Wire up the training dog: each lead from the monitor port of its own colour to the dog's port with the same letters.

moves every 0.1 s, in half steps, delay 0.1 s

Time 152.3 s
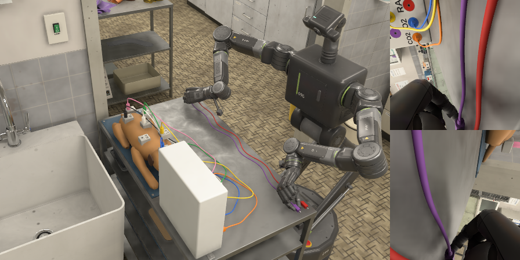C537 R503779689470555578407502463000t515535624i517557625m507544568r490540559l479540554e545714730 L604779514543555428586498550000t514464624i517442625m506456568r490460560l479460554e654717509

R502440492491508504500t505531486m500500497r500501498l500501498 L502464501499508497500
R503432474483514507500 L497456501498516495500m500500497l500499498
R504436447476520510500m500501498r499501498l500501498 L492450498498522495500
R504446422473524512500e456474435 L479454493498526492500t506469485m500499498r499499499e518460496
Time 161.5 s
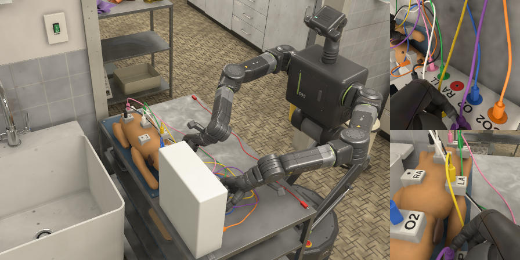C537 R497767563454584471466514593000t513535624i517557625m507545563r490543556l478541551e546712627 L530752482439554442540458419000t518464624i516442625m507455563r490457556l478458551e639707515

R499490502 L507500508
R501492503 L505498507
R501496503 L503498504
hold
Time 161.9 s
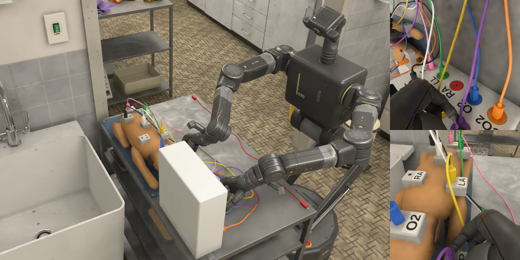C537 R496767563453583471466514593000t512536623i517557625m507545563r490543556l478541551e546712628 L530753482440553440542457420001t517464624i516442625m507455563r490457556l478458551e641706514

hold
R501498503 L499498502t502476490i505523489
Rt506523491i503477489m500500502r500499502l500499501 Lt500492497i501508497
R503498504t504505498i500495497m500499507r500498506l501498505 L499496502t500501500i500499500
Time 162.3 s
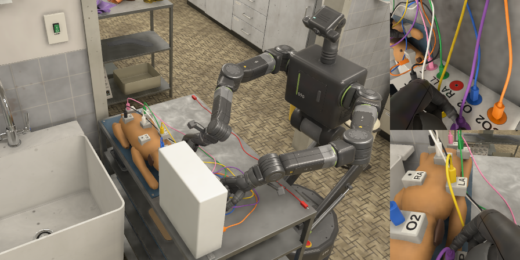C537 R496767563453583470466514593000t512536623i517557625m507545563r490543556l478541551e546712628 L530752482440553440542457420001t518464624i516441625m507455563r490457556l478458551e641707514

Rt503492501i498508500 L501496503i500499500
R503496504t503490501i498510500m500499509l500499504 L503496504t500502500i500499500
R503492506t503490501i498510500r500500502l500500502 L504494505t500502500i500499500
R509484509t501495500i499505500r500500502l500500502 L508490511t500507500i500495500m500500502r500501501l500501501e505488498
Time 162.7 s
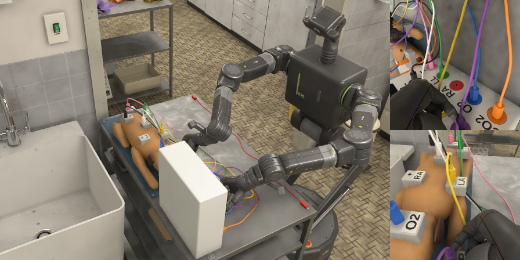C537 R497766563453583470466514593011t515528624i516565625m507543572r490541562l478539556e545711628 L531752482440553440542457420004t518466624i516439625m507455563r490457556l478458551e641706514

R513474514t500499500r500500502 L512486516500498500500t499507501i500493500m500499504r500500503
R522460519505494498500i500499500r500500502l501500502 L520480522501494503500t498505501i499494500m500501505r500502506l501502505
R526446528512490495500t499501500r500500502 L525474530500488504500i499498500m500502508r500501504l501501503
R525442546521484491500r500500502l500500502 L531470535501480507500r500503504l500501503
